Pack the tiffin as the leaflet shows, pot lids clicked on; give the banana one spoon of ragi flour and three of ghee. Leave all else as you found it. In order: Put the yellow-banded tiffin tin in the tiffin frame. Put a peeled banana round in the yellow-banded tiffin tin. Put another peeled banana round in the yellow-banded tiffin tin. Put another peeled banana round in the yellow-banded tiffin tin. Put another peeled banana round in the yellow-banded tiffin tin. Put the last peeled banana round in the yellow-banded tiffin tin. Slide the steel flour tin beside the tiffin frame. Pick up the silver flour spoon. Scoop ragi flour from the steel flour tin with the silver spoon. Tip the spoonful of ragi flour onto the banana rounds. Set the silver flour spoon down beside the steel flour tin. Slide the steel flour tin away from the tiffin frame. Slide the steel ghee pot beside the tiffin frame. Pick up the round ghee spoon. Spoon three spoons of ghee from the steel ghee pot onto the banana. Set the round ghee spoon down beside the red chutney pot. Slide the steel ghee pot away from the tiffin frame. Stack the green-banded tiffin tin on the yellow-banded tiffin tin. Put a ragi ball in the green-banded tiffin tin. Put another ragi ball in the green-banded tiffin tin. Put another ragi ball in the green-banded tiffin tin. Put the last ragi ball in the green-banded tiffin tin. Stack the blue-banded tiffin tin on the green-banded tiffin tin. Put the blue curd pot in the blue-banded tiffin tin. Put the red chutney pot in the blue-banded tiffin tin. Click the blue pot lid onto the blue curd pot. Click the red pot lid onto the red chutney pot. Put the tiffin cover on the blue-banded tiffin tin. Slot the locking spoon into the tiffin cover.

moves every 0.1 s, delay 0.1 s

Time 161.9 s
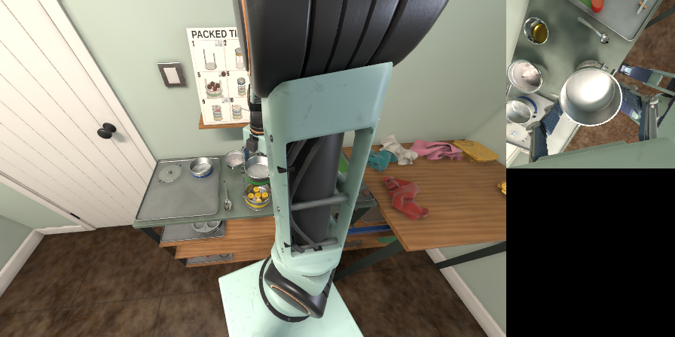C548 R507625357500600500577500436114e510505285 E480548

R500525500
R500528500
R499528500
R498533500
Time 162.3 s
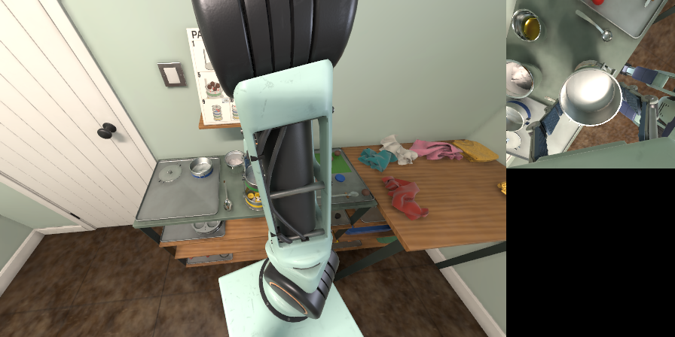C548 R507636357500600500577500436114e504507291 E480548

R497537500500499500500e480514524
R497531500e484513522
R498523500e491509516
R498516500501500501500e495507512
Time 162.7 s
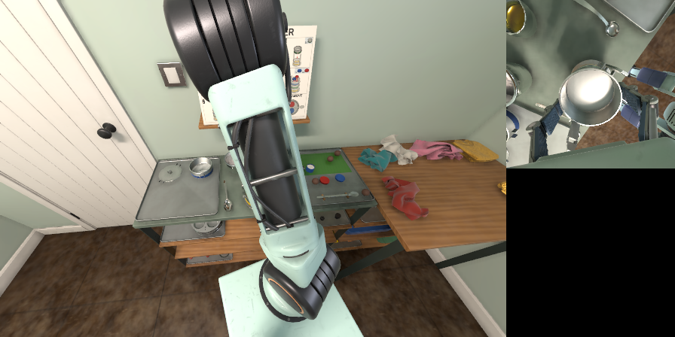C548 R507650357501600499577499437114e496513300 E480548

R498512500
R497506500
hold
hold
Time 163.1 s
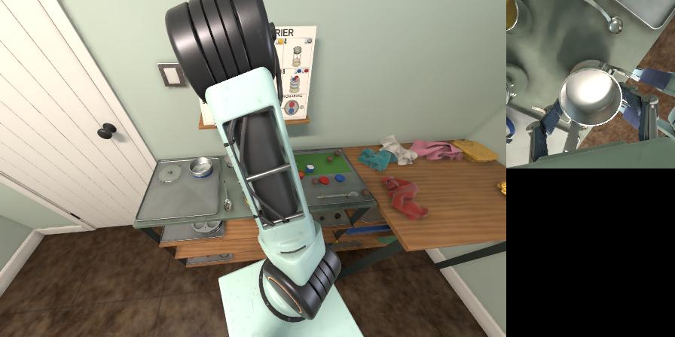C548 R506654357500600500577500436114e494515305 E480548

hold
R500501500
R502501500
R503501500
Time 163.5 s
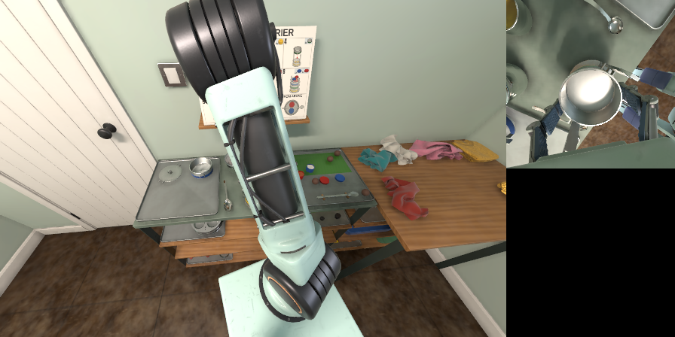C548 R507654357500600500577500436114e494515305 E480548

R502501500
hold
hold
hold
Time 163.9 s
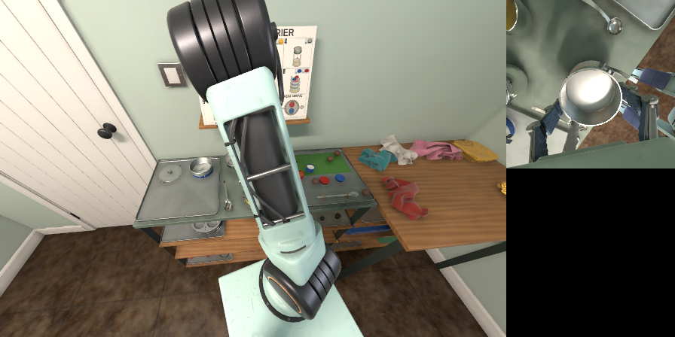C548 R507654357500600500577500436114e494515305 E480548

hold
hold
hold
hold
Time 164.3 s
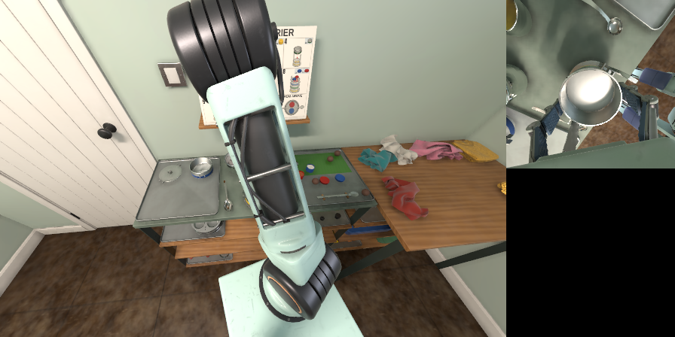C548 R507654357500600500577500436114e494515305 E480548

hold
hold
hold
hold
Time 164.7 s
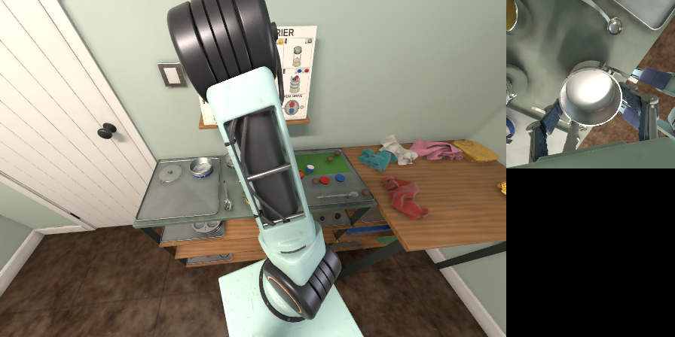C548 R507654357500600500577500436114e494515305 E480548

hold
R501501500500500500517
hold
hold
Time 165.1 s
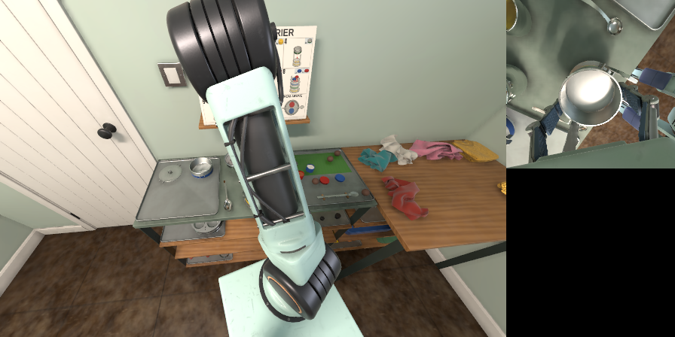C548 R507654357501600500577499436118e494515305 E480548

hold
R499497500
R500487500
R502477501500500500497
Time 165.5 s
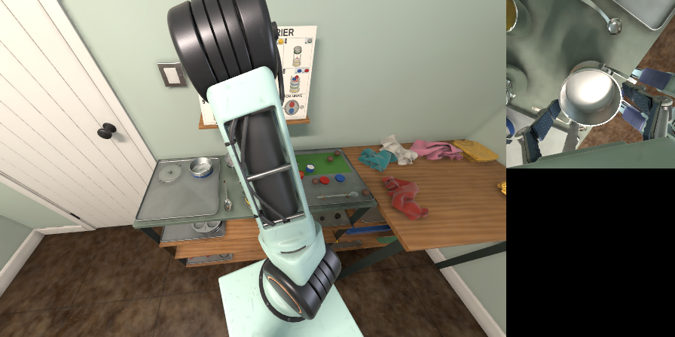C548 R507653357500600500577500436131e494515304 E480548

R510472506501500500500
R520474513502499499493
R533486520502497498500
R542498526503497498491
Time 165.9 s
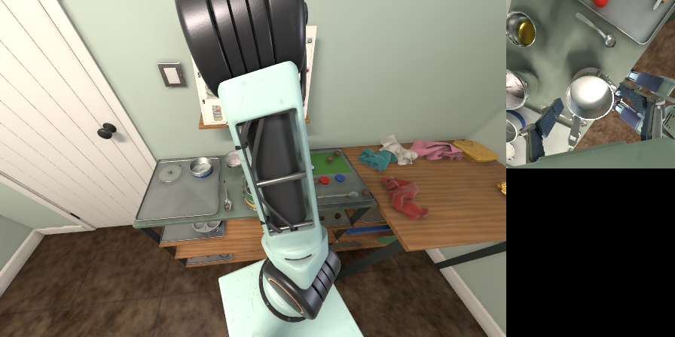C548 R516642363501600503579501438121e500511300 E480548

R545505528503497498500
R545505528504496497491
R546504528504496497500
R545504528504497498492
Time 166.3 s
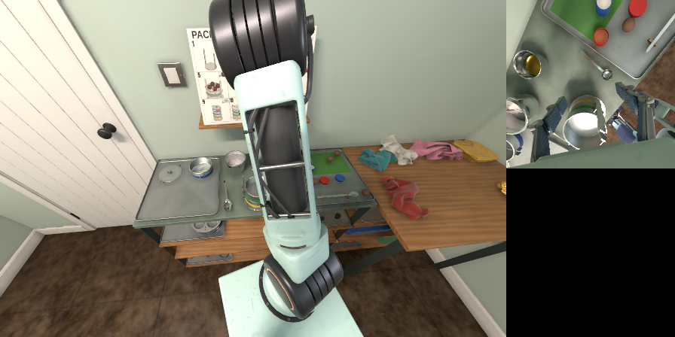C548 R533644373504600507582501442107e504514308 E480548

R546504529505497498500
R546504529505497497492
R545503528504497497500e517513523
R545504528504496497492e519514522
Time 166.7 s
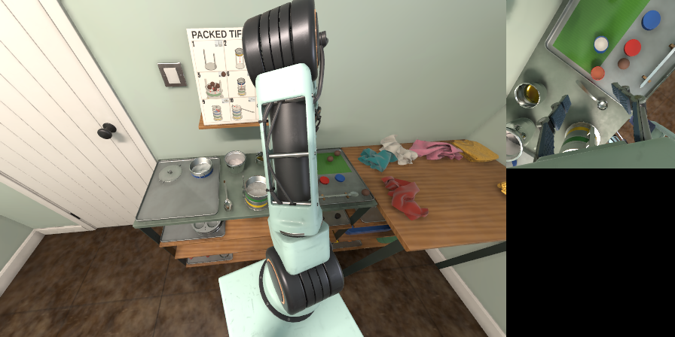C548 R553645385507599513584501446093e511519319 E480548

R545504528505496498500e522514521
R545504528505497498492e524515520
R545503528505497498500
R544504528505497497493
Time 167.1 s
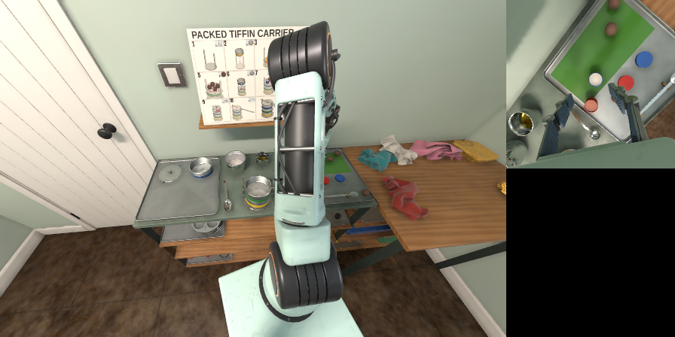C548 R573647398509598519587502451079e521526329 E480548

R546504528505496497500
R544504528504496498492
R545503529505497498500
R545503528505497497492
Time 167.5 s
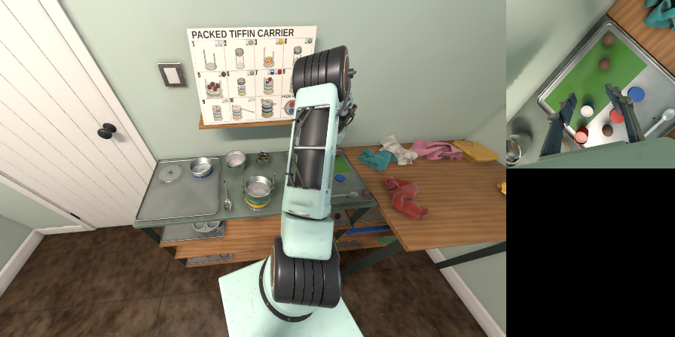C548 R595649412511596526590501456066e537537338 E480548

R545503528505497497500
R543504528505497498493
R542504527505497498500
R538504524504497498500
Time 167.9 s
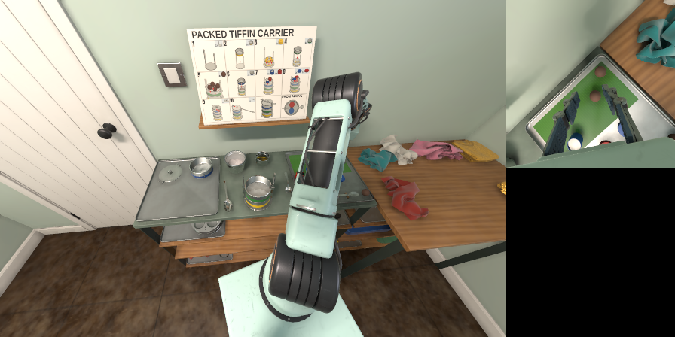C548 R613650422513594531592501460053e548546342 E480548

R526506517503498498500
R515508510503499498500
R505505505
hold
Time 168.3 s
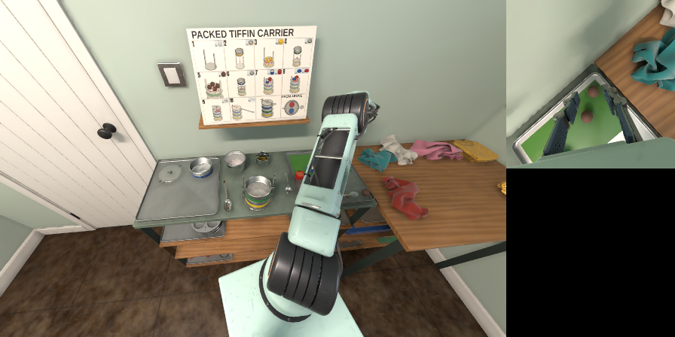C548 R623653428514593534593500463053e557557344 E480548

hold
hold
hold
hold
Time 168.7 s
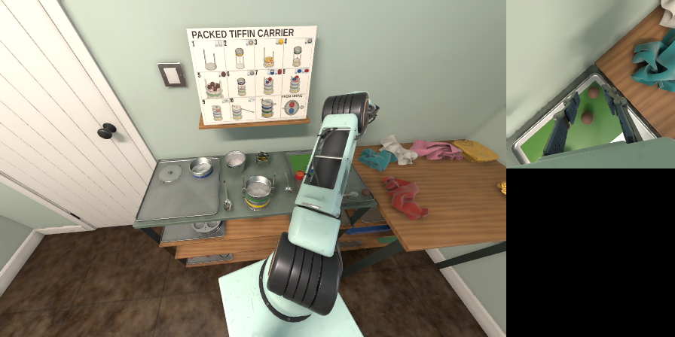C548 R623653428514593535593500463053e557557344 E480548

hold
hold
hold
hold
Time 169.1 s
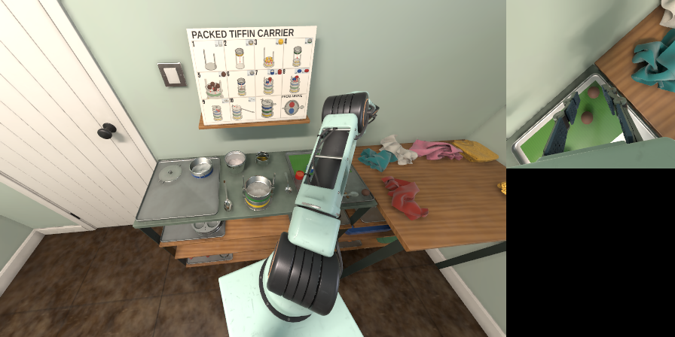C548 R623653428514593535593500463053e557557344 E480548

hold
hold
hold
hold
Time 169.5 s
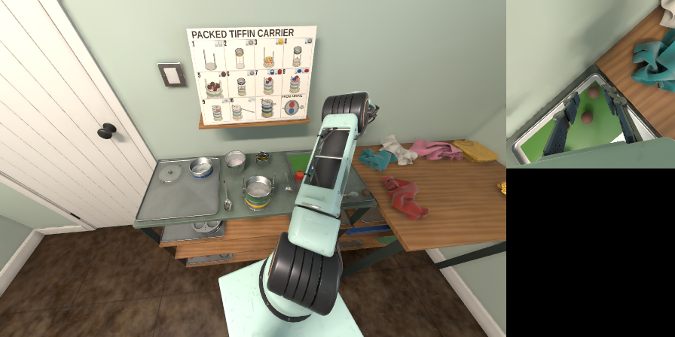C548 R623653428514593535593500463053e557557344 E480548

hold
hold
hold
hold
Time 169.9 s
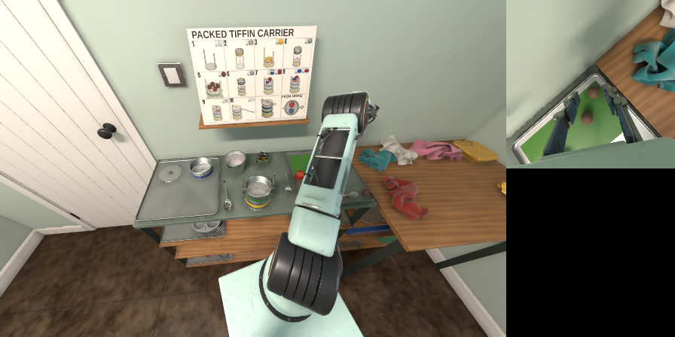C548 R623653428514593535593500463053e557557344 E480548

hold
hold
hold
hold
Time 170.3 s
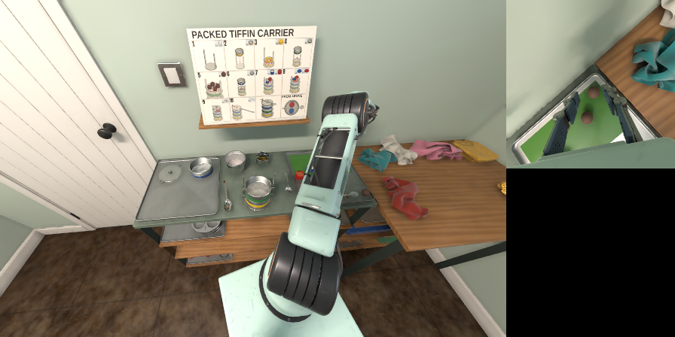C548 R623653428514593535593500463053e557557344 E480548

hold
hold
hold
hold
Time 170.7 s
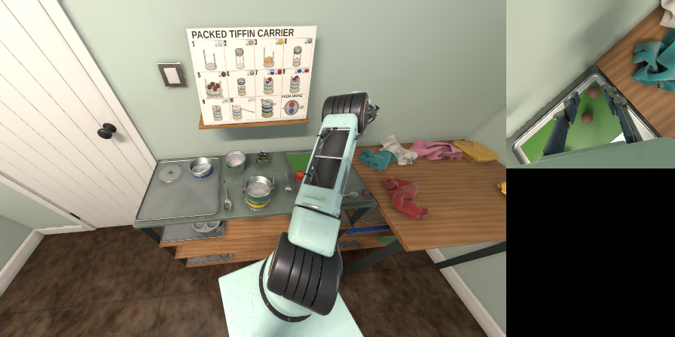C548 R623653428514593535593500463053e557557344 E480548

hold
hold
hold
hold
